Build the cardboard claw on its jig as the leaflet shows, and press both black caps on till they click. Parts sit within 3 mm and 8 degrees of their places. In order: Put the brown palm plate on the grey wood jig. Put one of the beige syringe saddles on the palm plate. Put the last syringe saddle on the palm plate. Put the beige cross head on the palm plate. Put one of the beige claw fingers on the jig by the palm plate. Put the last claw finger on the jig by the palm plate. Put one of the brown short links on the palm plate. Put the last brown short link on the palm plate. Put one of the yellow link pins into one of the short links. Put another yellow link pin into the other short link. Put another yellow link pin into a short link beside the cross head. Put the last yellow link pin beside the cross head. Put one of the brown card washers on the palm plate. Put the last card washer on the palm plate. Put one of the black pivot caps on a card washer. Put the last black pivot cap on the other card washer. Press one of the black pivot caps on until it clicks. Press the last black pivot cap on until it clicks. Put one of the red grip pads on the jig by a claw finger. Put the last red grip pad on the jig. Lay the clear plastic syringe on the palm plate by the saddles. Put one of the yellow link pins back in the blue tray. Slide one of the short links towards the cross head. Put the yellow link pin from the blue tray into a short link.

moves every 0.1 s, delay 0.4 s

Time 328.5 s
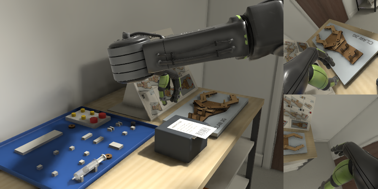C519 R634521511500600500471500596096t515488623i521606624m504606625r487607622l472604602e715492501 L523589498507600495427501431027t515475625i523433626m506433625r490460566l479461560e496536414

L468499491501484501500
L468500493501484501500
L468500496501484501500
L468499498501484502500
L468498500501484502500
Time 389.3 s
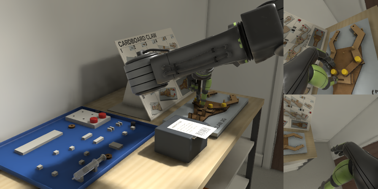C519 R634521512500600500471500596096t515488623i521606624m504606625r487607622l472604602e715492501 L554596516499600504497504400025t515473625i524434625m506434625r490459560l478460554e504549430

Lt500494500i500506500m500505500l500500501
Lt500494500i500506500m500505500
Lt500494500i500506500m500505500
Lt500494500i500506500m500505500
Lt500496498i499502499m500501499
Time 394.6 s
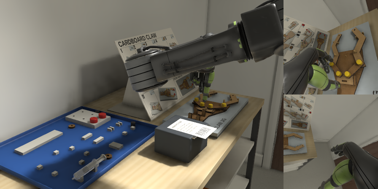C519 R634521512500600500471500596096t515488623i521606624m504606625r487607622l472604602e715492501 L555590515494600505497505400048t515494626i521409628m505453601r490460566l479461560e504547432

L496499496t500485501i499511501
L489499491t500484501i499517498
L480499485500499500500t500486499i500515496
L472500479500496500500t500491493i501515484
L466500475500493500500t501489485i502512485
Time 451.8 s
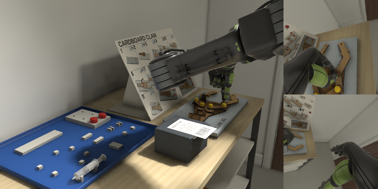C519 R635521512500600500471500596096t515488623i521606624m504606625r487607622l472604602e715492501 L576594525502600494505494400004t516467624i516442626m507455563r490458556l478458551e519553452

L500500499501500500500
L500501499502500501500
L500502499
L501502499
L500501499
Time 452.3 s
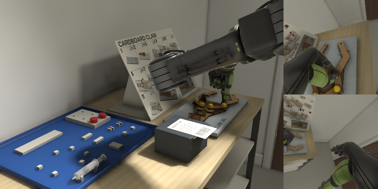C519 R635521512500600500471500596096t515488623i521606624m504606625r487607622l472604602e715492501 L576595524502600494505494400004t516467624i516442626m507455563r490458556l478458551e519553451

L500500499
hold
hold
Lt500495499i501505499
Lt500501500i500501500
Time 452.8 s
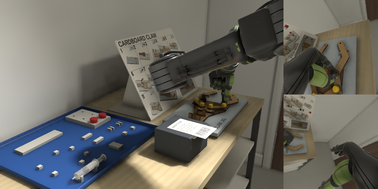C519 R635521512500600500471500596096t515488623i521606624m504606625r487607622l472604602e715492501 L576596524501600496505496400004t516467624i516442626m507455563r490458556l478458551e519554451

Lt500502500i500498500
Lt500504500i499496500
Lt500506500i499491499m500500502r500501502l500501501
Lt499506500i499493499m500502506r500503503l501502505
Lt499502500m500501504r500502506l500501504
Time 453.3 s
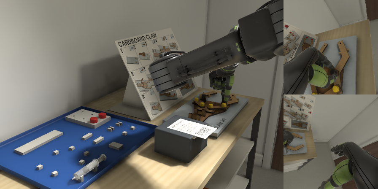C519 R635521512500600500471500596096t515488623i521606624m504606625r487607622l472604602e715492501 L576596524501600496505496400005t516468624i516441626m507455563r490458556l478458551e519554451

Lt499499500i500499500m500501507r500501504l501502504
L500498499r500500503l500501504
L500496499i500501500m500500505r500500502l501500504
L500492499r500500502
L499488499m500500502r500500502l500500502
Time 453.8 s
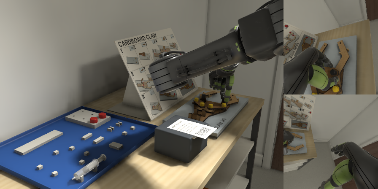C519 R635521512500600500471500596096t515488623i521606624m504606625r487607622l472604602e715492501 L576596524501600496505496400015t516475624i515433625m507456567r490460559l478460554e519554451

L499486499r500500502
L500487499r500500502
L500490499
hold
hold
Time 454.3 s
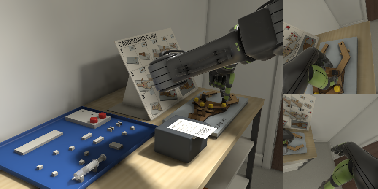C519 R635521512500600500471500596096t515488623i521606624m504606625r487607622l472604602e715492501 L576593524501600496506496400014t515473625i515433625m507456573r490460564l479461559e519553451

hold
Lt504498500i499496501m499500502
Lt528486497i499479501m499500514r500501505l501500501
Lt547467485i502450491m497471546r498491534l500500514
Lt545450469i506439479m496419544r493450554l492477541
Lt519443457i510453476m497399514r493406532l482436537
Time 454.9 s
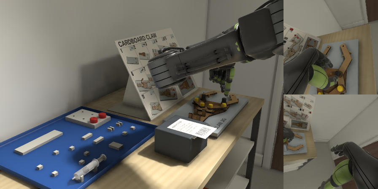C519 R635521512500600500471500596096t515488623i521606624m504606625r487607622l472604602e715492501 L576590524501600496505496400013t515473624i515433625m507457574r490460566l478461560e518552452

Lt495453463i509476483m501425485r494406496l481423512
Lt488472477i506490492r498444477l487443487
Lt494491492i501500501m502493495l497478487
Lt498507506i495521516m500521513r500505504l499496496
Lt494522513i491553527m499569515r503549521l503521511
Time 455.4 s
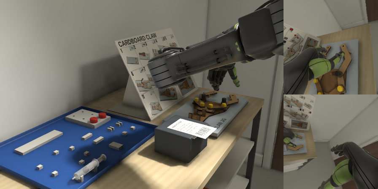C519 R635521512500600500471500596096t515488623i521606624m504606625r487607622l472604602e715492501 L576590524501600496505496400032t570424596i520369609m502383625r484412622l472438602e518552452

Lt483535513i493579519m501596481r506591501l511558509
Lt471543502i497565507m503575454r507588462l517574479
Lt472537494i500536498m503533455r505550451l513553458
Lm501506479l509520466
Lt490512498i500503499m500501493l503502487
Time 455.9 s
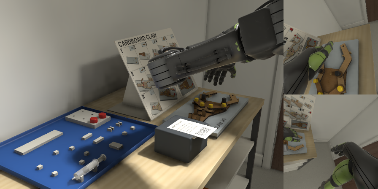C519 R635521512500600500471500596096t515488623i521606624m504606625r487607622l472604602e715492501 L576590524501600496505496400008t557406582i520383619m504382624r483372612l460387594e518552452

Lt496504499r500500494l501500495
L500499498502501500500t497502499i500505499
L500500497507501499500i500504499r500500496e493501491
L499500495511502498500
L499500495513503498500
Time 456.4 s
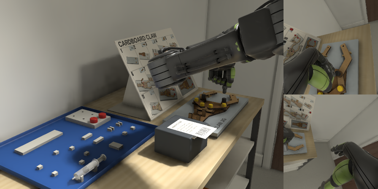C519 R635521512500600500471500596096t515488623i521606624m504606625r487607622l472604602e715492501 L576590524501600496505496400000t524454582i517447626m506456576r490460571l478462564e518552452

L500500496514502498500
L500500496515502498500
L500499496514503498500
L499500495511503498500
L499501496507502498500
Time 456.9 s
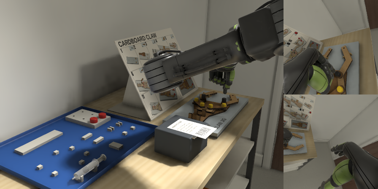C519 R635521512500600500471500596096t515488623i521606624m504606625r487607622l472604602e715492501 L576590524503599511502511401000t521456581i517452625m506457575r490460566l478462560e515553446

hold
hold
hold
hold
hold
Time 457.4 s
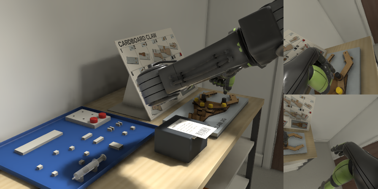C519 R634521512500600500471500596096t515488623i521606624m504606625r487607622l472604602e715492501 L576590523508594532498532405000t521456581i517452625m506457575r490460566l478462560e511558436

L501503499501499500500
L501508499
L500508499500499500500
L500506499
L500506498
L500506498
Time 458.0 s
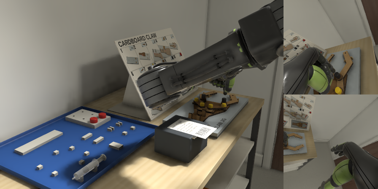C519 R634521512500600500471500596096t515488623i521606624m504606625r487607622l472604602e715492501 L576592523508594533499533406000t521456581i517452625m506457575r490460566l478462560e512559435

L499507498
L499509498
L499511498
L498513498
L498514498i500502499
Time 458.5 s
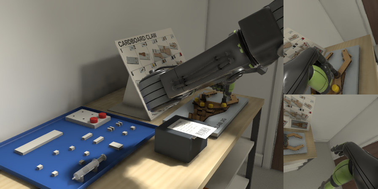C519 R635521512500600500471500596096t515488623i521606624m504606625r487607622l472604602e715492501 L576595523508594534500534406000t521456581i517451625m506457575r490460566l478462560e512561434

hold
hold
L499508499i500501500
L499503499e499496504
L499498500
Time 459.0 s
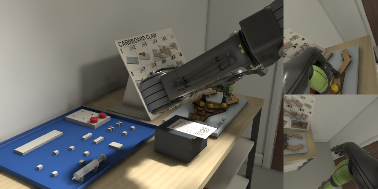C519 R635521511500600500471500596096t515488623i521606624m504606625r487607622l472604602e715492501 L576595523509593535500535407000t521456581i517451625m506457575r490460566l478462560e513561433

L499493500i501504499
L500487499
L499484499i500501500
L494486503
L487489508i500499500
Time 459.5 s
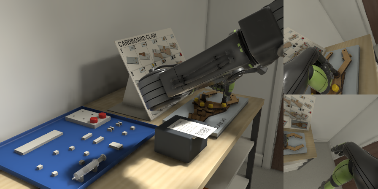C519 R634521512500600500471500596096t515488623i521606624m504606625r487607622l472604602e715492501 L576595523508594533500533406000t521456581i517451625m506457575r490460566l478462560e512560434

L478493514
L471497517500499500500
L471500517
L476502514
L484505508
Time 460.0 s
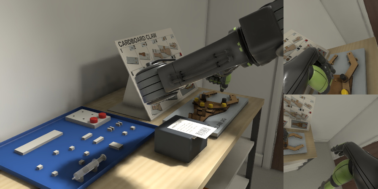C519 R635521512500600500471500596096t515488623i521606624m504606625r487607622l472604602e715492501 L572588526508594533500533406000t521456581i518454624m506457575r490460566l478462560e510556435

L492507503
L498505501
hold
L501500499
hold
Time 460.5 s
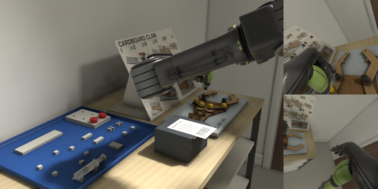C519 R634521512500600500471500596096t515488623i521606624m504606625r487607622l472604602e715492501 L559590533508594533501533405000t521456581i518455624m506457575r490460566l478462560e507552434

hold
hold
L500502499500499500500
L500505499
L500506499500499500500e501501501
L501506499
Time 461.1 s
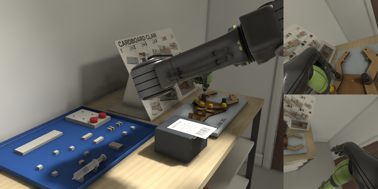C519 R634521512500600500471500596096t515488623i521606624m504606625r487607622l472604602e715492501 L559591534508594533501533406000t521456581i518455624m506457575r490460566l478462560e508553434

L500506499
L500505499
L500507498
L499509498i499498501
L499512498
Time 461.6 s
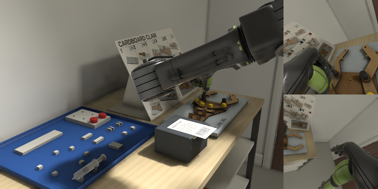C519 R634521512500600500471500596096t515488623i521606624m504606625r487607622l472604602e715492501 L559594534507594533502533405000t521456581i518455624m506457575r490460566l478462560e508554434

L499514498i499497501
hold
Li499497501
Li499497501
Li499497501
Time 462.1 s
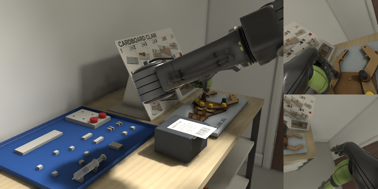C519 R635521511500600500471500596096t515488623i521606624m504606625r487607622l472604602e715492501 L559595534508594535502535406000t521456581i518454624m506457575r490460566l478462560e509555433

hold
L498509499i499497501
L498503500
L499498501
L499493500
L500488499
L500485499i500501500
L501489499i500502499
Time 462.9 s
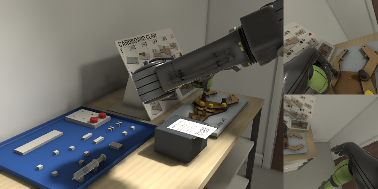C519 R635521511500600500471500596096t515488623i521606624m504606625r487607622l472604602e715492501 L559595533508594534502534406000t521456581i517452625m506457575r490460566l478462560e508555433

L501495499
L500498499
hold
hold
hold
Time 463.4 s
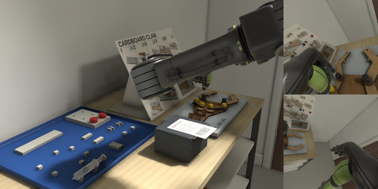C519 R634521512500600500471500596096t515488623i521606624m504606625r487607622l472604602e715492501 L559590534507594533502533406000t521456581i517451625m506457575r490460566l478462560e508553434

Lt500500501i500497501
Lt499502517i499483504m499499511
Lt497519538i501466505m499489532
Lt495542541i502453500m499460547
Lt496552524i504465498m501441537l501499500
Lt497539505i505478496m501450517
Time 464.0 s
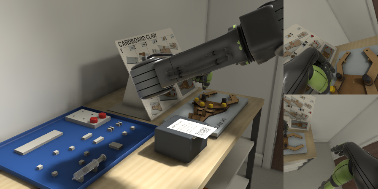C519 R634521512500600500471500596096t515488623i521606624m504606625r487607622l472604602e715492501 L559590534507594533502533405000t521456582i517450625m506457575r490460566l478462560e508552434

Lt499517498i505489497
Lt500506498m501491499
hold
L497498496t500486501i500512501m500511500
L491496490t500484501
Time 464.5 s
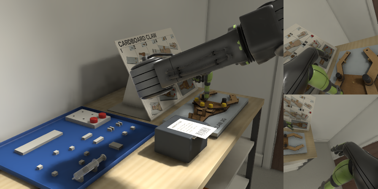C519 R634521512500600500471500596096t515488623i521606624m504606625r487607622l472604602e715492501 L559590534507594533502533405095t515509624i521398626m506399626r490460566l478461560e508553434

L484495482500498500500t500485501i500511500m500511500
L476496474499496500500t500488500i500508499m500511500e486487475
L471498469497493501500t500487500i500509500m500511500e485484471
L467498466496490501500t500487500i500511500m500512500e487484469
L466499465495488500500t500490500i500511500m500512500e488483467
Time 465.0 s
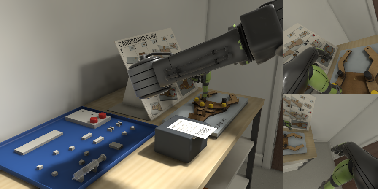C519 R635521512500600500471500596096t515488623i521606624m504606625r487607622l472604602e715492501 L556589531507594533503533405076t515497625i523407626m506405626r490460566l479461560e506552432

L466499464495488500500t500498500i500511500m500512500
L466499465495488500500t500498500i500505500m500506500
L465499465494488500500t500500499i500501500m500501500
L463499467494488500500t500494499i500503499m500502499r500499499l500500499
L461499470495488500500t500499500i500502500r500499500
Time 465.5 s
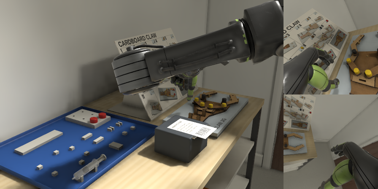C519 R634521512500600500471500596096t515488623i521606624m504606625r487607622l472604602e715492501 L538588513502596528519527406043t515480625i523423626m506422626r490460566l479461560e498543415

L459499474495489500500t500496500i500504500m500504499r500500499
L456499478495489499500t500502500i500499500m500499500r500500501
L454499483495488499500t500501500i500499500m500499500l500500501
L452498488495488499500i500499500
L451498494495488499500
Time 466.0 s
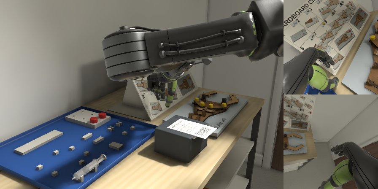C519 R634521512500600500471500596096t515488623i521606624m504606625r487607622l472604602e715492501 L516588495497598518541518410034t515478624i523428625m506428625r490459566l478461559e495531398

L450499500495488498500
L450499503495488498500
L450499505496488499500
L453502505496489499500
L457504505497492499500
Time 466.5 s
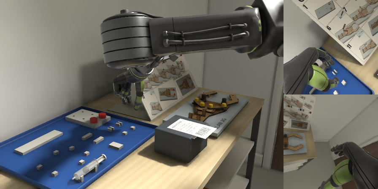C519 R634521512500600500471500596096t515488623i521606624m504606625r487607622l472604602e715492501 L489588488497600508561508421035t515478624i523428625m506428625r490460566l478461560e495523391

L468509503499495500500
L483515501e500506509
L494515499e500503505
L499506500500500501500
hold
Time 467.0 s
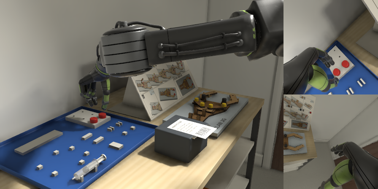C519 R634521512500600500471500596096t515488623i521606624m504606625r487607622l472604602e715492501 L464590491501600500574500433035t515478624i523428625m506428625r490460566l478461560e494529398

hold
L502499499
hold
hold
hold
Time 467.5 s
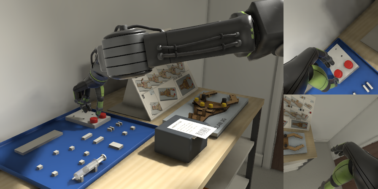C519 R634521512500600500471500596096t515488623i521606624m504606625r487607622l472604602e715492501 L460595491500600500575500434035t515478624i523428625m506428625r490460566l478461560e495531401

hold
L502498500
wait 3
L502505499
L503512499
L503512499
L502508499
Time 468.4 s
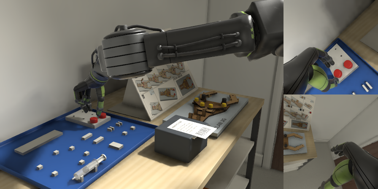C519 R634521512500600500471500596096t515488623i521606624m504606625r487607622l472604602e715492501 L461595491500600500575500434035t515478624i523428625m506428625r490460566l478461560e495531401

L502505499
L501503500
L501501500
hold
hold
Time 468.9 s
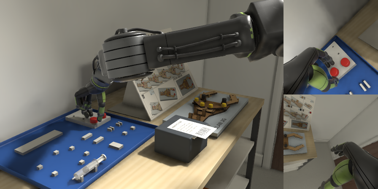C519 R634521512500600500471500596096t515488623i521606624m504606625r487607622l472604602e715492501 L461601491500600500575500434035t515478624i523428625m506428625r490460566l478461560e495532402

hold
Lt500495500i500505500m500504500
hold
Li500505500m500504500
Lt500496500i500505500m500504500
Li500505500m500504500
Lt500497500i500505500m500504500
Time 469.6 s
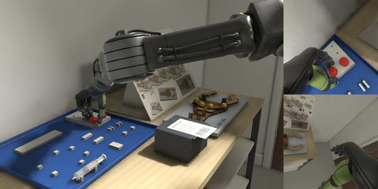C519 R634521512500600500471500596096t515488623i521606624m504606625r487607622l472604602e715492501 L461602491500600500575500434034t515478624i523429625m506429625r490460566l478461560e495533402

Lt500496500i500506500m500504500
Lt500499500i500500499m500499500
Lt500497499i500502499m500501499r500500499l501500499
Lt500492498i499504499m500503499r500500497l501500497
Lt500491498i499506499m500505499
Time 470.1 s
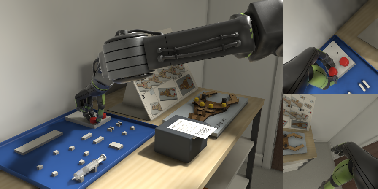C519 R634521512500600500471500596096t515488623i521606624m504606625r487607622l472604602e715492501 L461602491500600500575500434021t515472624i524437626m506435625r490460566l478461560e495533402

Lt501491498r500500497l501500497
L501497499t501491498i499507498m500506498r500500497l501500498
L501495499l500500498
L501493499r500500497l500500498
L501491499i499506498l500500498
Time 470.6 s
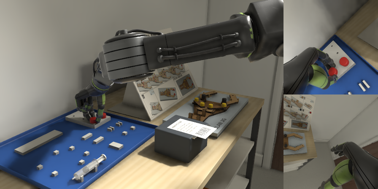C519 R634521512500600500471500596096t515488623i521606624m504606625r487607622l472604602e715492501 L461602491500600500575500434018t515470624i524438626m506436625r490460564l479461558e495533402

L501489500r500500497l500499498
L502487500
L501489499r499499498l500499498
hold
hold
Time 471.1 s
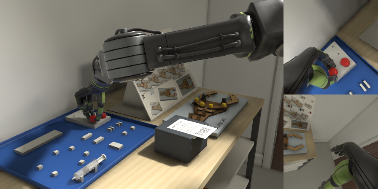C519 R634521512500600500471500596096t515488623i521606624m504606625r487607622l472604602e715492501 L461600491500600500575500434018t515470624i524439626m507436625r491460560l479460554e495532402

Lt501490497m500504498r500499499l500499499
hold
L502493500
L504482500r500499499
L514477498500501500500
